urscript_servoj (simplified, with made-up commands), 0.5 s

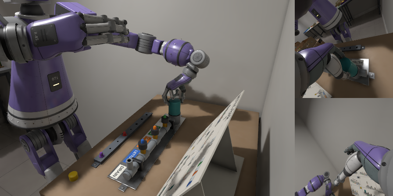R joints 37 57 -9 127 -88 35 -125, 416 -107 1315, 4 97 -24, 95 4 30, 96, tips 15 -12 123, 21 106 124, 4 106 125, -13 107 122. L joints 75 48 -73 61 104 -106 -130, 419 323 968, 0 0 -100, 81 59 0, 50, tips 15 -14 124, 24 -78 125, 6 -79 125, -10 -43 56. Torso joints 529. Base. Camera 712 -427 1356, -46 78 -42, 87 49 -4
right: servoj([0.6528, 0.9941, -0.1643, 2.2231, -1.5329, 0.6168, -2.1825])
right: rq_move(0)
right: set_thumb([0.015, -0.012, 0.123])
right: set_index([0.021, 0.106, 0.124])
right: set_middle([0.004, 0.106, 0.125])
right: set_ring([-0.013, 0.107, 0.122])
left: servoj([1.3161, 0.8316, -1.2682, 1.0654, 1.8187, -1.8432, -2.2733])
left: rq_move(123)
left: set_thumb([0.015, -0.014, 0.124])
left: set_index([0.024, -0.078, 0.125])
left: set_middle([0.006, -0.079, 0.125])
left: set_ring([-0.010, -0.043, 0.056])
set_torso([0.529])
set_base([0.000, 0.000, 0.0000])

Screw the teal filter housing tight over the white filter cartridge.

right: servoj([0.6492, 0.9930, -0.1647, 2.2214, -1.5316, 0.6162, -2.1862])
left: servoj([1.1505, 1.0904, -1.1516, 1.3409, 1.9945, -1.3548, -1.5697])
left: rq_move(100)
left: set_thumb([0.015, -0.009, 0.124])
left: set_index([0.024, -0.084, 0.125])
left: set_middle([0.006, -0.085, 0.125])
left: set_ring([-0.010, -0.043, 0.057])
